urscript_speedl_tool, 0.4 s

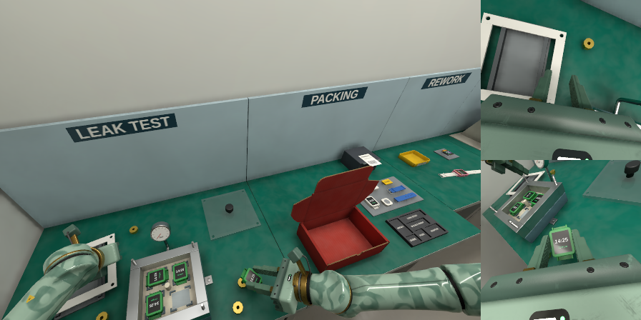R 38 600 229, -83 45 33, 43 16 89, 38. L -392 596 286, -26 82 51, 90 1 44, 32. Base. Camera 678, 0 63 78, 100 0 0

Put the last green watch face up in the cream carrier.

speedl(in_tool([0.059, -0.057, 0.075, 0.52, 0.03, -0.44]), a=5) # right
rq_move(189) # right
speedl(in_tool([0.028, -0.018, 0.055, 0.00, 0.03, -0.04]), a=5) # left
rq_move(180) # left
set_base([0.000, 0.000, 0.000])
